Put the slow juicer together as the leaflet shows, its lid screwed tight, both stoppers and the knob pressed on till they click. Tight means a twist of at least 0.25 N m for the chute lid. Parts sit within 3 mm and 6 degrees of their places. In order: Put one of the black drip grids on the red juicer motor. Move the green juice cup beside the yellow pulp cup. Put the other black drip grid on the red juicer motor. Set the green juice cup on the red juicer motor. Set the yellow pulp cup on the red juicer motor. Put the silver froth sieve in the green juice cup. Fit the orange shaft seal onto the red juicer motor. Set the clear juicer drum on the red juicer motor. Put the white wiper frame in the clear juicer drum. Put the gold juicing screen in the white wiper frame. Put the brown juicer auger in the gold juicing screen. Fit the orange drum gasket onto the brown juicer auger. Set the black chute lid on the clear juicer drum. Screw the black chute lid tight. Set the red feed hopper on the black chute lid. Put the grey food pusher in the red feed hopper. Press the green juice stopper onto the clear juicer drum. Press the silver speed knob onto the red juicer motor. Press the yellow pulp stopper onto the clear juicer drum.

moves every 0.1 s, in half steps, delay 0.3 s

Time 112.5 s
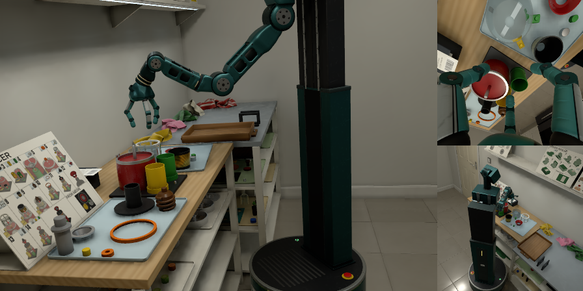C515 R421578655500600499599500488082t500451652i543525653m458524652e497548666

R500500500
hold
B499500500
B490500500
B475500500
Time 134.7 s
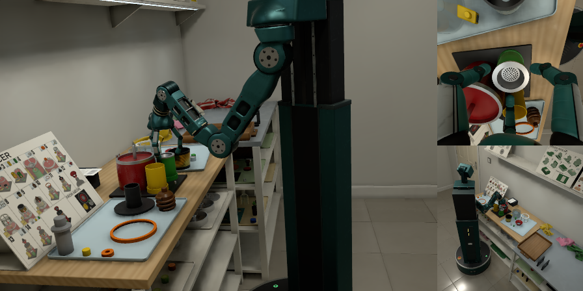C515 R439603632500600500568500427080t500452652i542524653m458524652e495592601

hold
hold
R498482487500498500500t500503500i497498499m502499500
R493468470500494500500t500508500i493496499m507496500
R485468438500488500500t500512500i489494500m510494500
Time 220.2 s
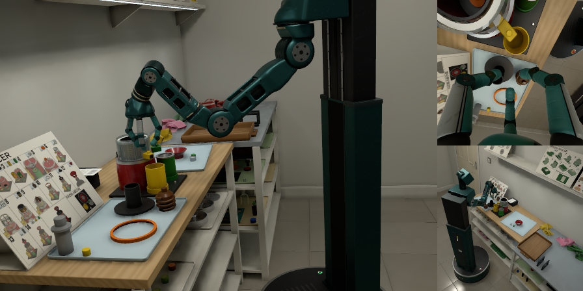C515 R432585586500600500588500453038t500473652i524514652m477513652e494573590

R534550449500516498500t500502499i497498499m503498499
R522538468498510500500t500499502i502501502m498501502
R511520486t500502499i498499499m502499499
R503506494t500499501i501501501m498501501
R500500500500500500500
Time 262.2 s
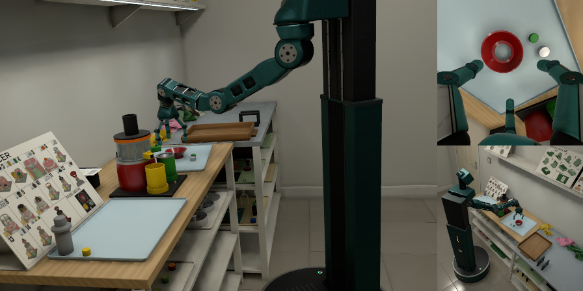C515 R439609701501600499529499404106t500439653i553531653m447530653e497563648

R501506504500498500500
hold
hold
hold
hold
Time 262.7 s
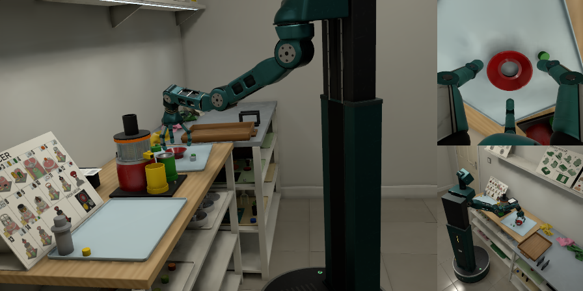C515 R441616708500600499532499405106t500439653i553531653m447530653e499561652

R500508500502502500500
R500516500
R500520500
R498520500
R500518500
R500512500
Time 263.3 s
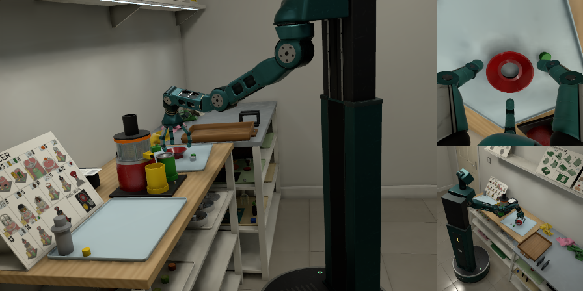C515 R440618708500600500531500405106t500439653i553531653m447530653e499561652

R500506500
hold
R500500500
hold
Rt500504500i498499500m501499500
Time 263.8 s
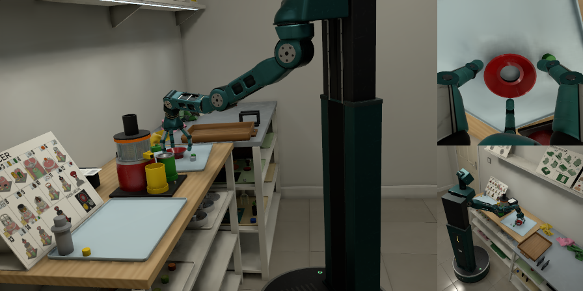C515 R440622708500600500531500405106t500439653i553531653m447530653e499561652

Rt500510500i493496500m506497500
Rt500512500i490494500m509495500
Ri490494500m509495500
Rt500496500i498499500m501499500
Rt500500499i493496500m506496500
Rt500505499i488493499m511494499
Rt500509500i488493499m512493499
Rt500508500
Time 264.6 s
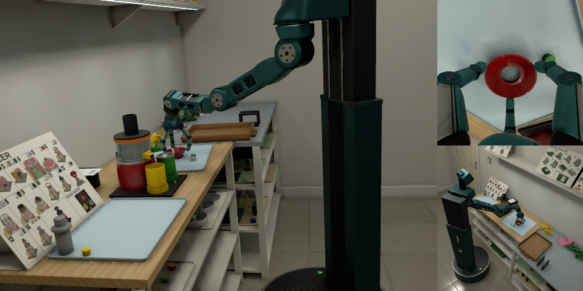C515 R440622708500600500531500405096t500444653i549528653m451528653e499561652

Rt500504500i493495500m506496500
Rt500504500i491495500m508495500
Rt500507499i491495499m509495499
Rt500508499i490494499m510494499
Rt500507499i489493498m510494498
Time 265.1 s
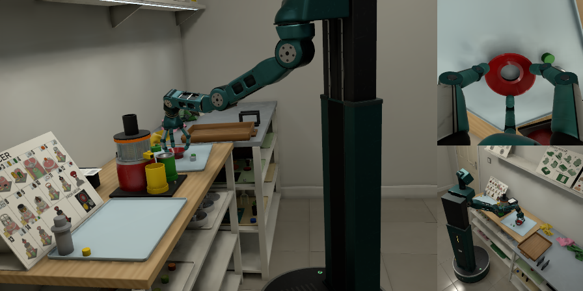C515 R440620708500600501531501405081t500450652i541524652m458524652e499561652

R500508500t500506499i487493498m511493498
Rt500507499i486492498m512493498
R500506500
hold
R500504500
hold
R500502500
hold
R500500500
R500498500
R500496500
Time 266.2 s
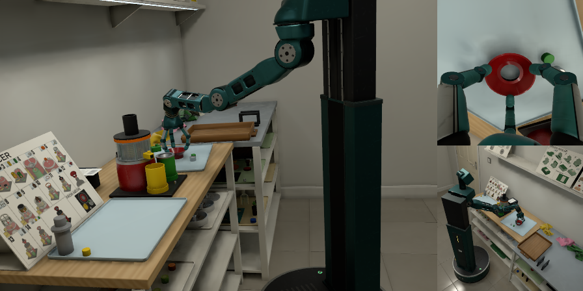C515 R440620708500600500531500405077t500454652i541524652m459524652e499561652

R500492500
R500488500
R500476498
R499460496
R494450477500502500500
R488440457500504500500
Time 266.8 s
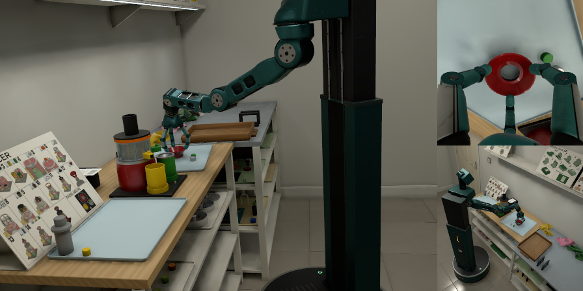C515 R440619708500600500531500405077t500454652i541524653m459524652e499561652

R481428436500506498500
R476416420500506498500
R474412412
R474412410498502500500
R474408412498500500500
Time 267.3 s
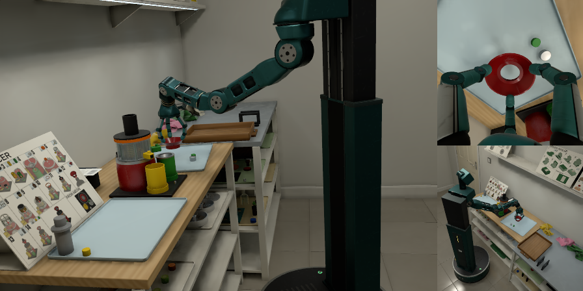C515 R438604699500600501528501404077t500454652i541524653m459524652e497563648

R473406414498496500500
R473406416498492498500
R473406416498488498500
R473406416500486500500
R473408416500484500500
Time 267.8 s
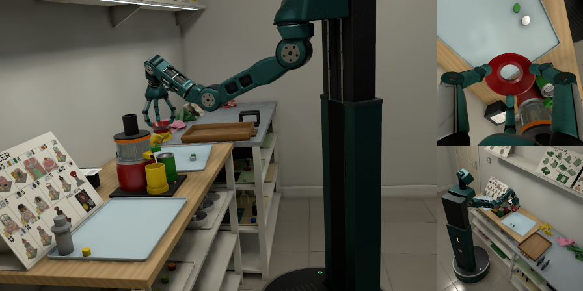C515 R431580676499600501528501404077t500454652i541524653m459524652e488557637

R472416409498484500500
R470426401498486500500
R467444392
R465464390500500500500
R468486398500504500500
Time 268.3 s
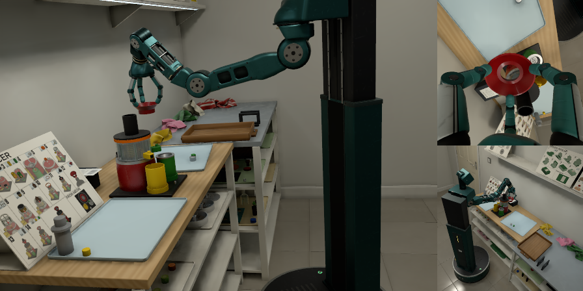C515 R423555652500600500540500408077t500454652i541523653m459524652e479541625

R476502418500506500500
R485518450
R493528480
R499522496498502500500
hold
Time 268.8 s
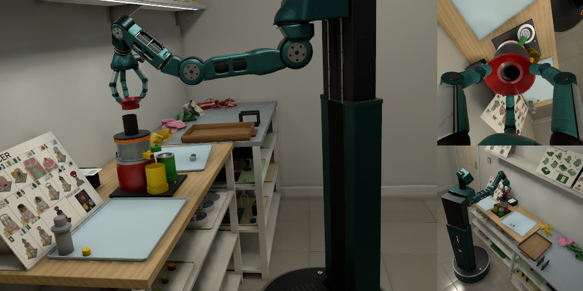C515 R415547625500600501541500409077t500454652i541523653m459524652e475528608

hold
hold
R500500500
R500502502
R500504502
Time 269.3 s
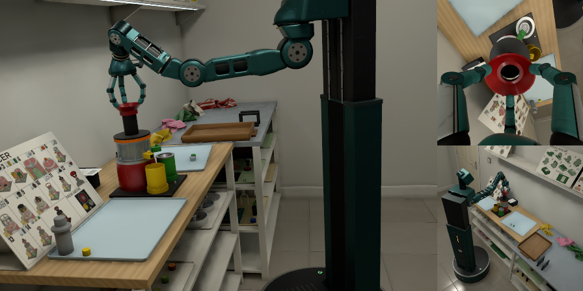C515 R414551622500600500540500408077t500454652i541523653m459524652e475530607

R502504500
R502504500
R500504500
R500506500
R500506500
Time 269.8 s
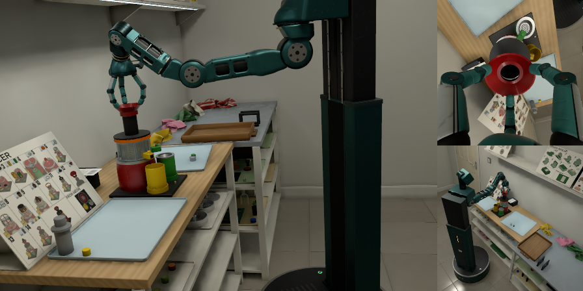C515 R414552622500600500540500408077t500454652i541523653m459524652e475531607

R500506500
R500508500
R500510500
R500508500
R500506500
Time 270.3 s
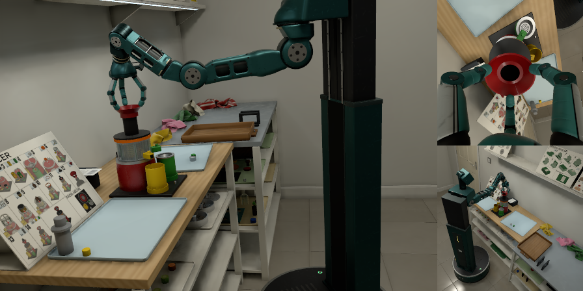C515 R414554622500600500540500408077t500454652i541523653m459524652e476532607

R500504500
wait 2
Rt500505499i488493497m511494498
Rt500501500i495497499m505497499
Rt500495501i502501500m498501500
Rt500493501i505503500m496503500
Rt500493500m495503500
Rt500494500i505503500
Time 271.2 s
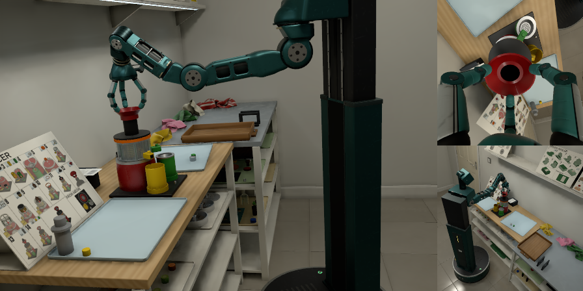C515 R414555622500600500540500408077t500454652i541524653m459524652e476534607

Rm498501500
Rt500499500i501500500
Rt500502500
R500498500t500503500i496498500m504498500
R500492500t500507499i491495499m508495499
R500482500t500508499i489494499m511494499
R502476500t500499500i502501500m497502500
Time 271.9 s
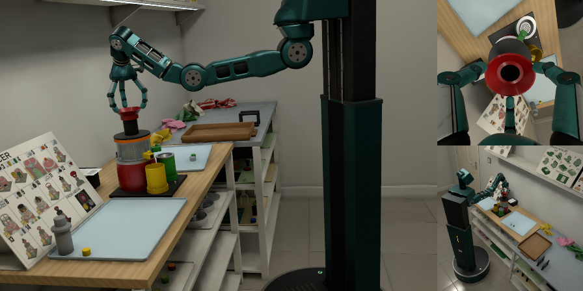C515 R414555622500600500540500408090t500446652i546527652m455526652e476534607

R502476500i506504501
R500484500
hold
Rt500499500
hold
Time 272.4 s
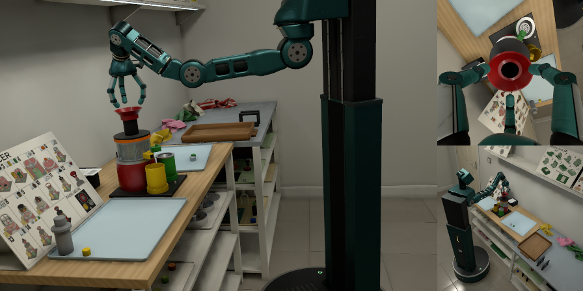C515 R414551622500600500540500408082t500450652i542524652m458524652e475530607

hold
R500488500t500506500i495497499m505497500
R500478500t500512500i490494499m510494500
R502476500t500512500i490494500m511494500
R502480500t500512500i490494500m510494500
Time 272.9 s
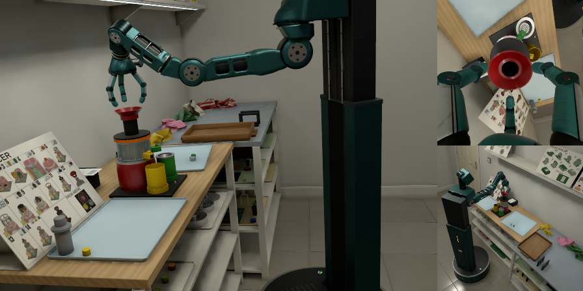C515 R414550622500600500540500408088t500448652i545526653m455526652e475529607

R500488500t500511500i490494500m510494500
Rt500503500i497498500m503498500
Rt500506498i492495498m508495498
Rt500502500i497498500m502499500
R500498500t500503500i497498500m503498500
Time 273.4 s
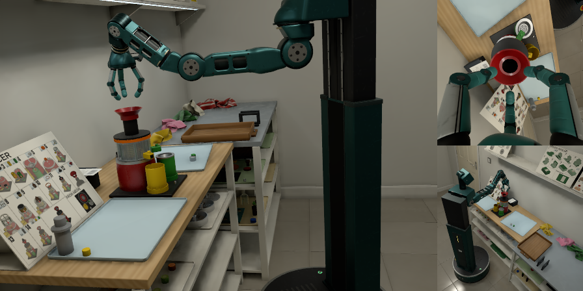C515 R414545623500600500540500408053t500466652i530518652m469518652e475525607

Rt500499501i501500501m499500501 B500500501
Rt500502500i497498500m503498500 B500500508
Rt500500501i500500501m500500501 B500500520
R501500496 B500500536
Rt500499500i502501500 B500500549
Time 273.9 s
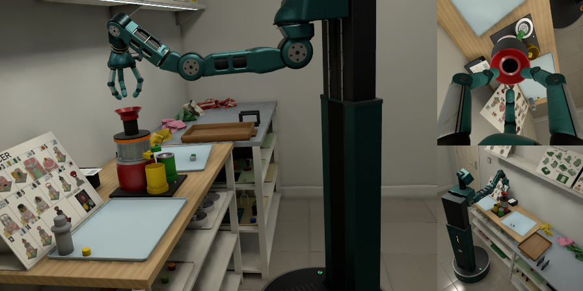C515 R414545622500600500540500408046t500469652i527515652m473516652e475525607

R501500494 B500500560
R501500496 B500500567
B500500572
R500500498 B500500573
B500500570
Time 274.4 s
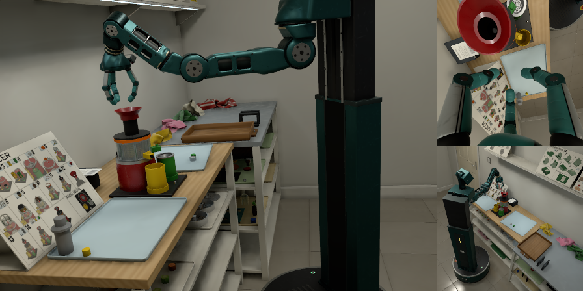C515 R415545594500600500555500416046t500469652i527516652m473516653e477525592

B500500565
R500498502 B500500558
B500500548
B500500534
R499500504 B500500519
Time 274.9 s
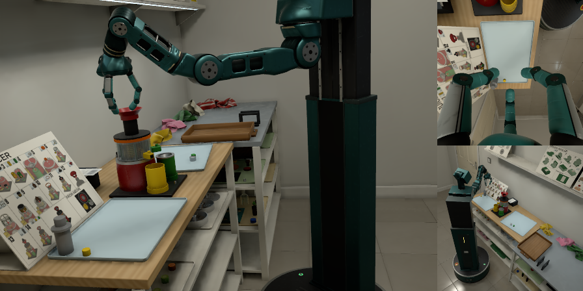C515 R425545551500600500575500433046t500469652i527516652m473516653e486525565

B502500506
R497500506 B512500500
B526500499
B540500500
B550500500
